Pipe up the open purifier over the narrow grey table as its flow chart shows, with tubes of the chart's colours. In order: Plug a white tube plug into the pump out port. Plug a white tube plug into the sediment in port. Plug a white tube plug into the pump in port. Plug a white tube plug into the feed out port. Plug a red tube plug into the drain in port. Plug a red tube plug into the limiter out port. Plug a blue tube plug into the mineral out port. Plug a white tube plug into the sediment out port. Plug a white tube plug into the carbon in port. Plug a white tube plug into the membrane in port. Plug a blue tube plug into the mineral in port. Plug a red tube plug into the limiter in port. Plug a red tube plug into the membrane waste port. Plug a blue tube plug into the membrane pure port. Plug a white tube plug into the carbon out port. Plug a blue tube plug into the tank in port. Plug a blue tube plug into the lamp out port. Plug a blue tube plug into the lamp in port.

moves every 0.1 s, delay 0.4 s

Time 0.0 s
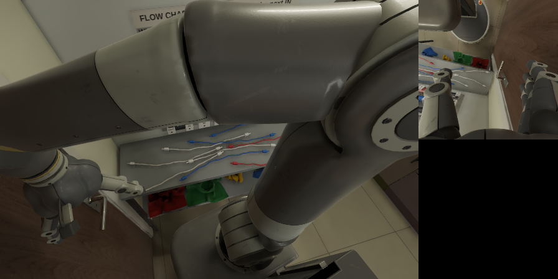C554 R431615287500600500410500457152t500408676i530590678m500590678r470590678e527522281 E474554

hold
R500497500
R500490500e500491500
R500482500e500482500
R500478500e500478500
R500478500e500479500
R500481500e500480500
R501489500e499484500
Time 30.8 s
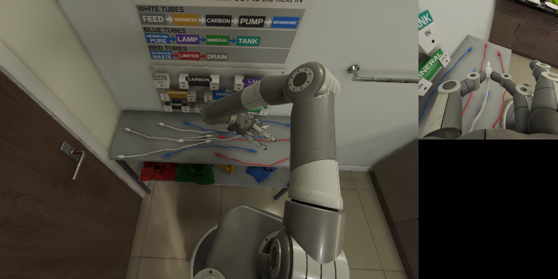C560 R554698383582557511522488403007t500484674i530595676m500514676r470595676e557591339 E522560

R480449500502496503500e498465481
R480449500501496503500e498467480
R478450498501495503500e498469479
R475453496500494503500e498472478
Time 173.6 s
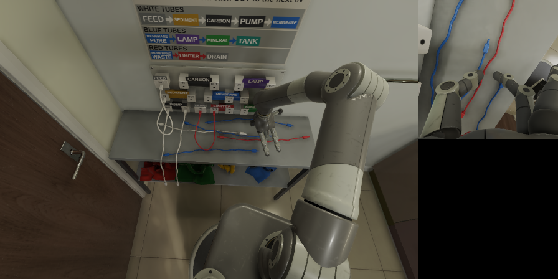C560 R565730393513599501530497405020t500478676i530625657m500521678r470625657e576586332 E522560

R508505507501506503500
R504502504501503501500
R502501502
hold
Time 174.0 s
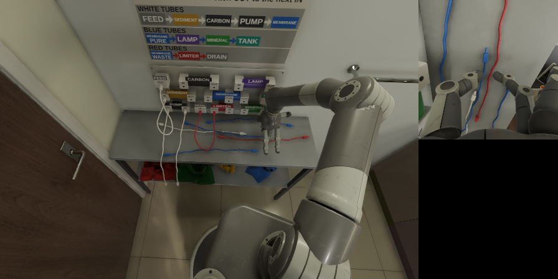C560 R571734397502600499510499401020t500478676i530625657m500521678r470625657e585594330 E522560

hold
hold
hold
R504510502
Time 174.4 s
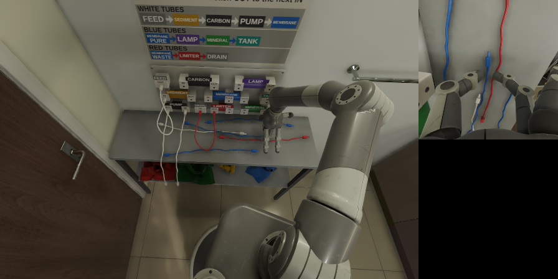C560 R573735399500600500506500400020t500478676i530625657m500521678r470625657e588598329 E522560

R508520503500500501500
R507521502
R504516501
R501510500
R500507500t500504500m500497500
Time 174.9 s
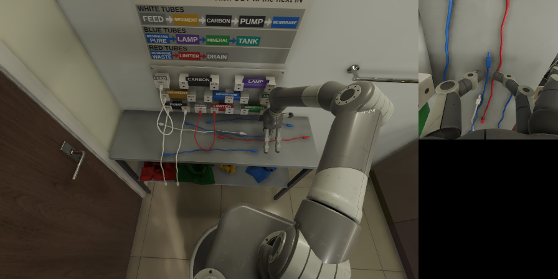C560 R574737399500600500506500400020t500478676i530625657m500521678r470625657e588599330 E522560

R500506500500500499500m500496501
R500506499500500498500t500503501
Rt500503501m500496501
R500506498499500498500t500504500m500495500
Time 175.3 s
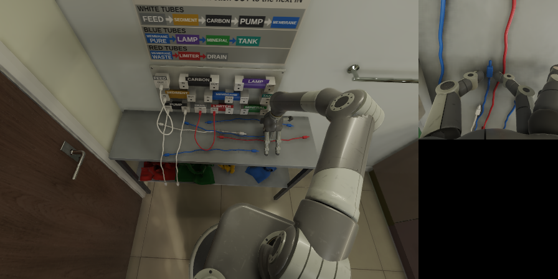C560 R576744400499600500506500400019t500478675i530625657m500521678r470625657e589606330 E522560

R500506498499500497500t500505500m500495500
R499506498498500496500t500501500m500499500
R499505498495500493500t500503499i500498502m500494498r500498502
R499504498492499490500t500506498i500494505m500490496r500493506
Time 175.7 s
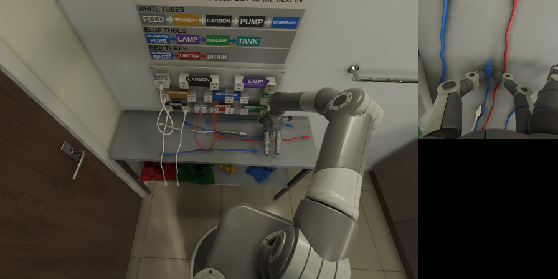C560 R576744401501600501506501400014t500481676i530625657m500518678r470625657e588605331 E522560

R498503499491499487500t500507497i500493506m500488495
R499503498491499485500i500493506r500492506
R498503498493498483500t500507498i500492506r500492506
R497503498496498482500i500492506m500488495r500492506
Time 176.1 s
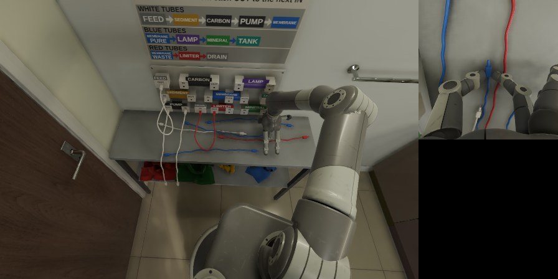C560 R576743401506600500506499400011t500482676i530625657m500516679r470625657e583605334 E522560

R497503498497497482500i500492506r500492505
R498503499497497482500i500492505r500492505
R498504499497497482500i500493504r500492505
R498504499497497482500i500497502r500492505
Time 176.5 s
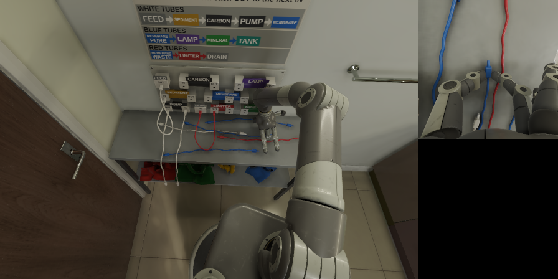C560 R575743401528595489506486401009t500484675i530617664m500515678r470615664e568608339 E522560

R498504499497497482500i500495503r500492505
R499504499497496483500
R499504499497496483500i500497501r500497501
R499505498498496482500t500505498i500498501
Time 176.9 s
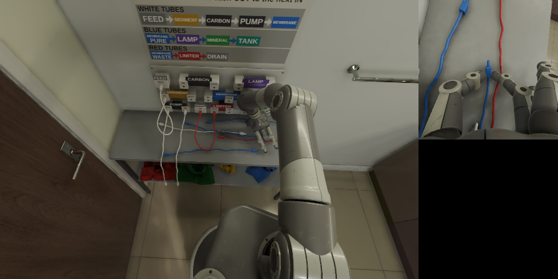C560 R574743401552584487506481402008t500484675i530606671m500516678r470606671e552613343 E522560

R499505498500496482500
R499506498501496483500i500496502r500497501
R499506498502495484500i500497501
R499506498503496485500
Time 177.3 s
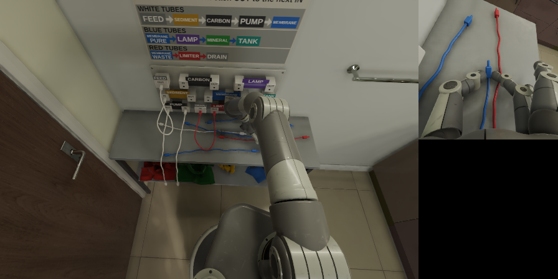C560 R574743400572568487506476403008t500484675i530602674m500516678r470598675e538625343 E522560

R499505499503497490500i500498501
R500503499501499496500i500497501
hold
hold
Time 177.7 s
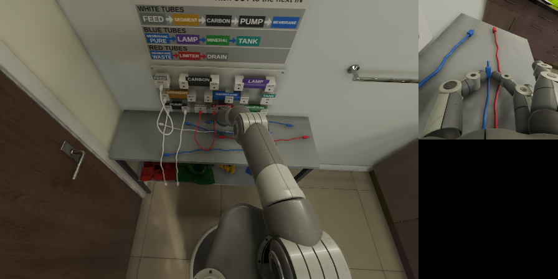C560 R574744400588548493506476403008t500484675i530599675m500516678r470596676e527639339 E522560

R500492496500500503500t500507498i500501499m500483493r500502499
R501480492501501505500t500514494i500504498m500473487r500504498
R501468491502502506500t500521490i500503499m500465481r500503499e511439512
R500463488502502507500t500522490i500501500r500501500e522438511
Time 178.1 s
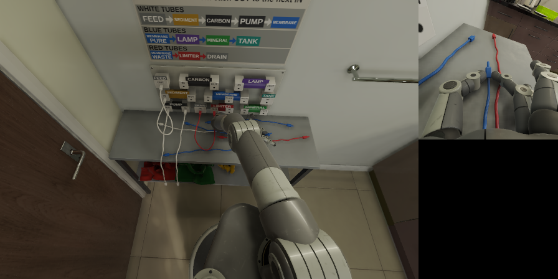C560 R573745400592540496506478403008t500484675i530596676m500516678r470595676e524645337 E522560

R500457489502501507500i500498501r500498501
R501451489501501506500i500497501r500497501e522436500
R500446490500500504500i500497501e519439495
R501444492500500502500e511443490
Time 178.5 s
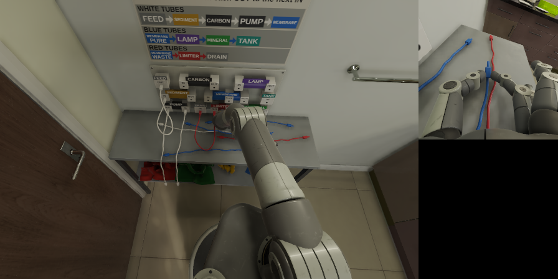C560 R574739398590544496506479402008t500483675i530597675m500514678r470597675e526628341 E522560

R501444493500500501500e507448487
R500445493499500501500e506452485
R501444494499499500500e506453482
R501445494499499500500e506456480
